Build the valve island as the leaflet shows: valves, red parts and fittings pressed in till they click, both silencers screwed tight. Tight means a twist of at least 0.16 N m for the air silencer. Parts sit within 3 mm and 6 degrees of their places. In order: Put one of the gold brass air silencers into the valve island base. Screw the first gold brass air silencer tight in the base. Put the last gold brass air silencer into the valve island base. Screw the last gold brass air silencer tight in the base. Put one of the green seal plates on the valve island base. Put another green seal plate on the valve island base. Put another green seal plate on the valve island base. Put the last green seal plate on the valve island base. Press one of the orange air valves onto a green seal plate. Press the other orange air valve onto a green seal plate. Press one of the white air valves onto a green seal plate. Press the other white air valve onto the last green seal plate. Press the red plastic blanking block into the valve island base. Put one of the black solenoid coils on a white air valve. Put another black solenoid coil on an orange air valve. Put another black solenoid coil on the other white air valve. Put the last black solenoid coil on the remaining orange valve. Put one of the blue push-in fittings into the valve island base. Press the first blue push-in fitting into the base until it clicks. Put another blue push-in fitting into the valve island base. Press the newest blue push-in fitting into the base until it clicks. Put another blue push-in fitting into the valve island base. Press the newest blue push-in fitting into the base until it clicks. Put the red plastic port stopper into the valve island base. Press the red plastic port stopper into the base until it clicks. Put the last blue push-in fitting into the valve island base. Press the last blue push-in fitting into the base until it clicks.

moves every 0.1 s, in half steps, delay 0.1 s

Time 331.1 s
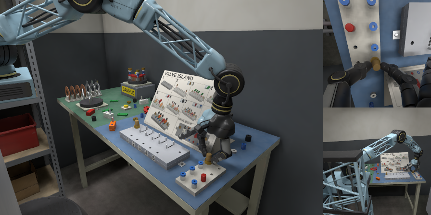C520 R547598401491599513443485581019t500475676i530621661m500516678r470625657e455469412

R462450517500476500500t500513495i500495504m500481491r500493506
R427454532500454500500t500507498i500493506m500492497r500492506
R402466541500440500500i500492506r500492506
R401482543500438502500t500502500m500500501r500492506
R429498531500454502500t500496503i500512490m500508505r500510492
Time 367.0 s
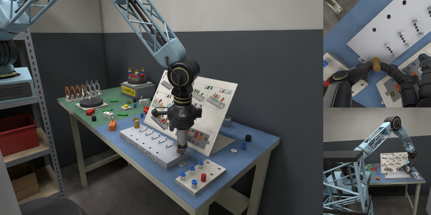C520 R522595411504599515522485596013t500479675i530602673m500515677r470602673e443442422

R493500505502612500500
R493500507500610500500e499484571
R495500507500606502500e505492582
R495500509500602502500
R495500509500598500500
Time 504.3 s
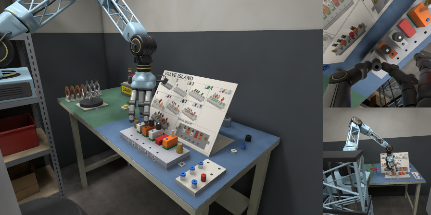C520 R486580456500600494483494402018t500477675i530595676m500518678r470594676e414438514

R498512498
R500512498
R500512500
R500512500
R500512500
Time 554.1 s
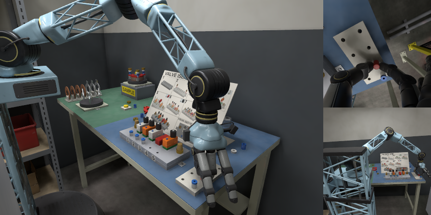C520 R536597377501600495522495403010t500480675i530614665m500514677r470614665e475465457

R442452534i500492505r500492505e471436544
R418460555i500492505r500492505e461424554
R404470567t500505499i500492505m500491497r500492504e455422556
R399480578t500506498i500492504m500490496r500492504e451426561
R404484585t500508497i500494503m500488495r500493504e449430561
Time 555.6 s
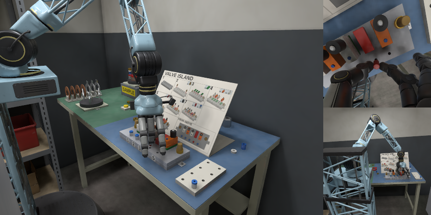C520 R493592418501600495522495403011t500480675i530595676m500514678r470595676e453434485

R500502500i500502499r500502499
R498504500500500498500r500502499
R496506501499500496500
R498508498
R500510498
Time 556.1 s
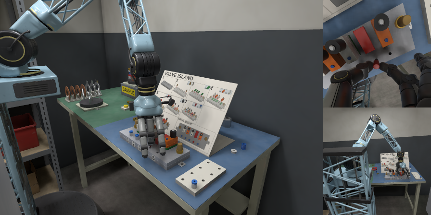C520 R492593418503600495522494403011t500480676i530596675m500514677r470597675e453433483

R500512500
R500512500
R500512500
R500512500
R500508500
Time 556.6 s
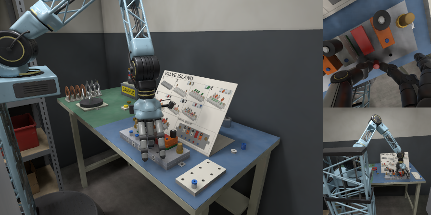C520 R492596418503600495522494403011t500480676i530596675m500514677r470597675e455435482

hold
Rt500506498m500492497
Rt500504499m500493498
Rm500494498
R500502500t500501499m500497499
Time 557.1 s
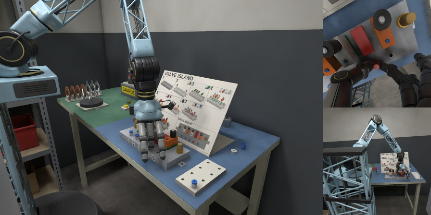C520 R492596418503600495522494403011t500480675i530596675m500514678r470597675e455435482

Rt500499500m500500499
Rm500501500
Rt500499500
R500500500t500498500m500501500
R500496500t500497500m500502500
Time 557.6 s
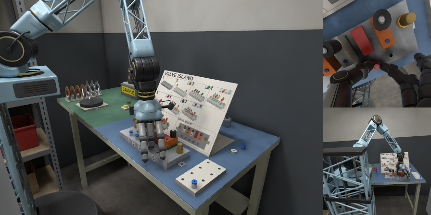C520 R492596418503600495522494403014t500479675i530596675m500516678r470597675e455435482

R500486500t500496501
R500476500t500498500i500507497m500503500r500507497
R499472496t500500501i500517490m500503500r500516491
R503474490t500501500i500519488m500503500r500518489
R505484479i500518488r500516489
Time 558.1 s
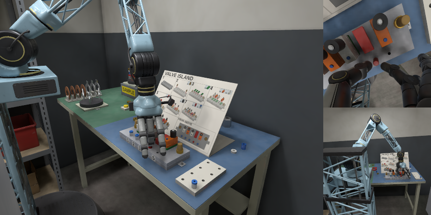C520 R493591417503600495522494403020t500476676i530610667m500520678r470610668e452432483

R509492473i500513491r500513490
R505502477i500507494r500509493
R502508488i500503497
R501516496i500502498r500502498e512512496
R500522498498500498500i500505496e512516502
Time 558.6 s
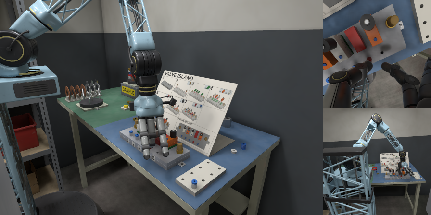C520 R494591413503600495522495403020t500477675i530620661m500521678r470624658e454433480

R502526498r500501499e512516498
R502526498i500503497
Rt500498502r500505496
Rt500497503r500503497
Rt500496504r500501499
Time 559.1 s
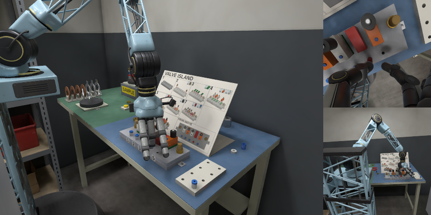C520 R494591413503600497522496403018t500479674i530625657m500521678r470624657e454434479

hold
Rt500493504m500503500
R501512496t500491504
R501498496t500490504
R505480493t500491504
R509464491
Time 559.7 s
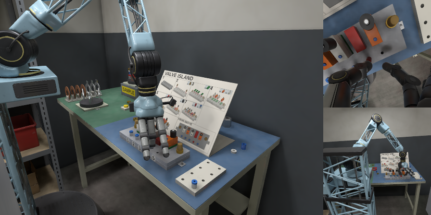C520 R494590412503600496522495403027t500473677i530625657m500523678r470625657e453433480

R528460466498504500500t500500499
R550472437500506502500t500504498
R571490412500508502500e548548466
R580500401500508502500e557562454
R582506399500508500500e557568444
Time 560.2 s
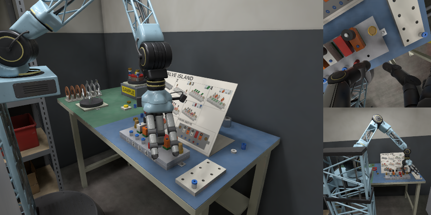C520 R505584398502600495518495402028t500473677i530625657m500523678r470625657e460440474

R581510397500510500500t500501499
R576512401500510500500
R569516412500508498500
R554522434500506498500
R535528457
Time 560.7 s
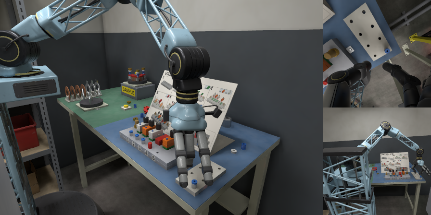C520 R525587374500600495510495401026t500474676i530625657m500524678r470625657e472457458

R518520480
R505508493
hold
hold
R500520502e507516505
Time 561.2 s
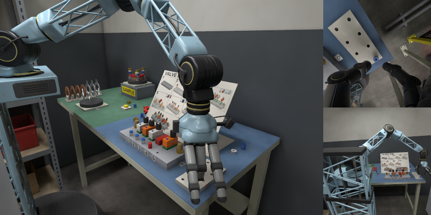C520 R528590370500600495509495401026t500474676i530625657m500524678r470625657e473460455

R500540502
R500550502498500500500
R500544498
R498526500
R500510500
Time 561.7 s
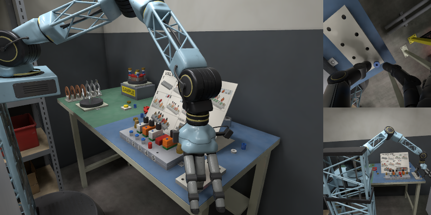C520 R528600370500600494509494401027t500474676i530625657m500524678r470625657e476467454

hold
hold
Rt500503500m500497500
R498502500t500505500m500496500
Rm500496500
Rt500505500m500496500
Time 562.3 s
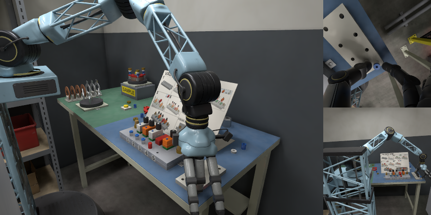C520 R528600370501600494509494401021t500477676i530625657m500521678r470625657e476467454

Rt500505500m500496500
Rm500496500
Rt500505500m500496500
Rt500502499i500499501m500496498
R500500500t500506498i500494505m500490496r500496504
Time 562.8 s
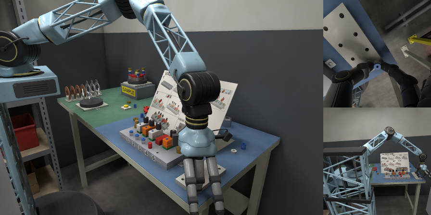C520 R528600370501600494509494401013t500481676i530625657m500517678r470625657e476467454

R500496500t500510496i500493506m500484493r500493506
R500480500t500510495i500492506m500484493r500493506
R497460504t500511496i500492506m500484494r500492506
R481448527t500511496i500492506r500492506
R465446553i500492505r500492506
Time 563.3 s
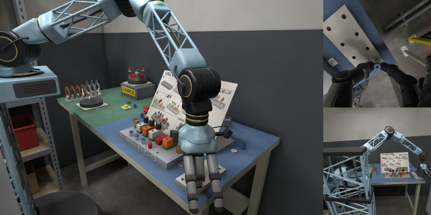C520 R528597370501600494509494401010t500482675i530616664m500516677r470617664e475464455

R444460580i500492505r500492505e465434569
R432474598i500492505r500493505e460436580
R425486609i500492505r500495503e456438580
R425492609i500492505r500496502e453442575
R428500600i500493503r500499500e456452566
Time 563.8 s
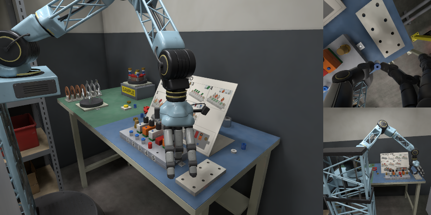C520 R512587393502600494509494401010t500483675i530602673m500516677r470605672e463444476

R437508589r500498501e463464557
R456520562i500497501r500496502e482486535
R474528534e500504514
R491524511
R498510502i500498501r500497501
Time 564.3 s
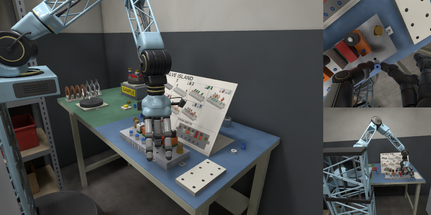C520 R500591410501600494509494401010t500483675i530596676m500516677r470600674e458440484

hold
Rr500497501
R500500500502502500500r500497501
R500502500504500498500
R498504500503500496500
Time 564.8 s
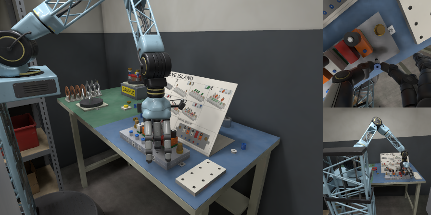C520 R500592410501600495509495401010t500483675i530594676m500516677r470596676e458440482

R498508500503500496500
R498512502
R500512500
R500512500
R500512502
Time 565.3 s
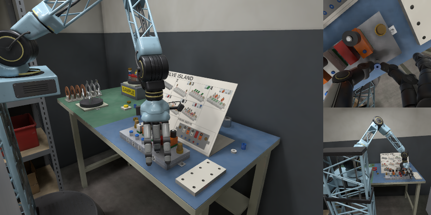C520 R500594410503600497509497400010t500483675i530594676m500516677r470595676e459440479

R500512502
R500508500
hold
hold
Rt500508497m500486495
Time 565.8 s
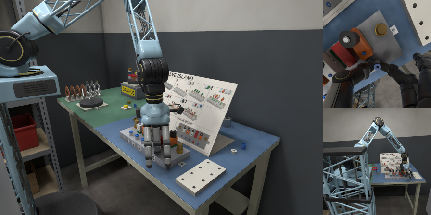C520 R500596410503600497509497400010t500483675i530594676m500516677r470595676e460441479

R500502500t500504499m500494498
Rt500499500m500500501
Rm500501500
R500500500t500499500
R500494500t500499500m500500499
R500484500t500497500m500502500
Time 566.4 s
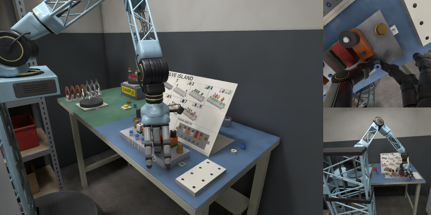C520 R500596410503600497509497400014t500481676i530594676m500518678r470595676e460440479

R500474498t500497500m500502500
R499470492
R500474486t500498500i500511494r500511494
R503484475i500519489m500501500r500517491
R504494469i500520488r500517490
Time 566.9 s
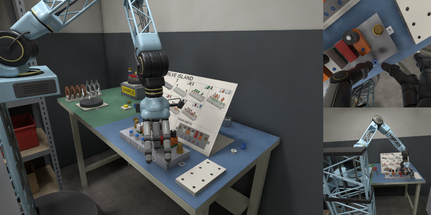C520 R500590407503600497509497400019t500478676i530604672m500520678r470604671e457437478

R503504475t500499500i500518488r500515490
R500510488i500512491r500513490
R499516496i500508494r500510492
R500522500r500506495
R502524500e510518503
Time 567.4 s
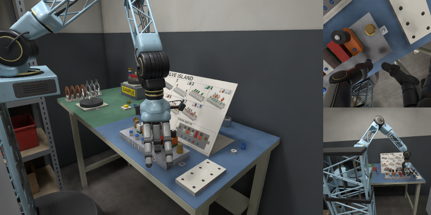C520 R500591404503600498509497400019t500479674i530624658m500521678r470623658e459439475

R502524500t500497502
hold
Rt500496503
Rt500496504
Rt500495504
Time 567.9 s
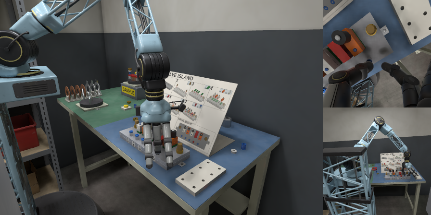C520 R500591405503600499509499400018t500479674i530624658m500521678r470623658e460439475

R499520496t500492504m500503500
R499508496t500487504i500501499m500507500r500501499
R500492498t500482503m500510500
R500474502t500477502m500511500
R498452502t500480500m500511500
R500424500t500491499m500511500
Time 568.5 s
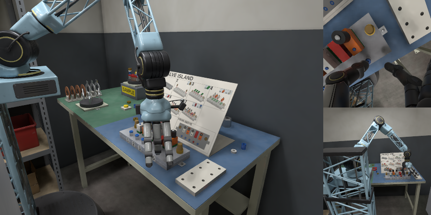C520 R500588404503600498509497400048t500461678i530623658m500532678r470624657e456436477

R500402498t500499499m500507500e455452528
R500392502t500502499e452450531
R500394502t500502499e451454527
R500414500
R500438498
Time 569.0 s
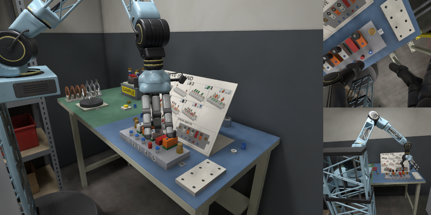C520 R500563404504600497509496400060t500457676i530623658m500540678r470624657e444424483

R500468500
hold
hold
hold
hold
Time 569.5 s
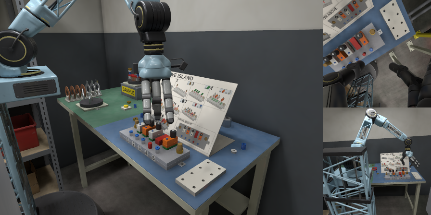C520 R500557404503600497509497400060t500457676i530623658m500540678r470624657e442422483

hold
hold
hold
hold
hold
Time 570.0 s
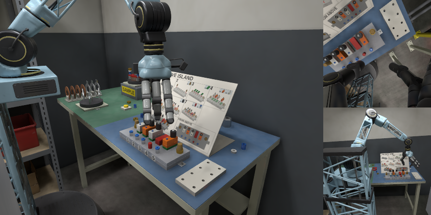C520 R500557404503600497509497400060t500457676i530623658m500540678r470624657e442422483

hold
hold
hold
hold
hold
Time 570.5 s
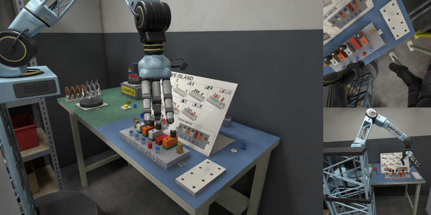C520 R500557404503600497509497400060t500457676i530623658m500540678r470624657e442422483

done
